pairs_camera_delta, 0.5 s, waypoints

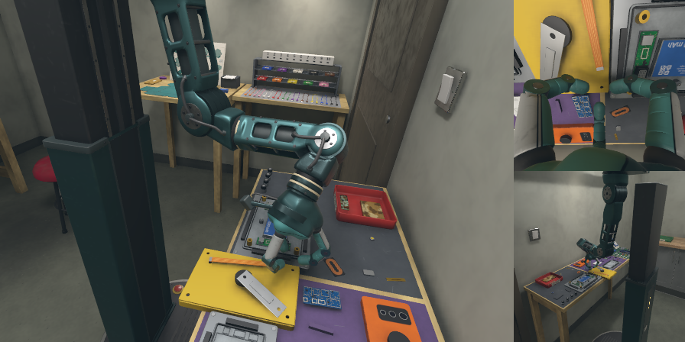R 63 179 562, -7 88 47, 69 -30 66, 35, tips 0 -25 136, 22 13 136, -23 13 137. Base. Camera 1305, 6 -88 -48

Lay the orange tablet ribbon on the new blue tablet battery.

position x=+1 y=+7 z=-12 rotation rx=-0.4 ry=+5.8 rz=+3.1 grip=+1 thumb thumb_x=+0 thumb_y=+0 thumb_z=+0 index index_x=+0 index_y=+0 index_z=+0 middle middle_x=+0 middle_y=+0 middle_z=+0 | base forward=+0 left=+0 turn_left=+0.0
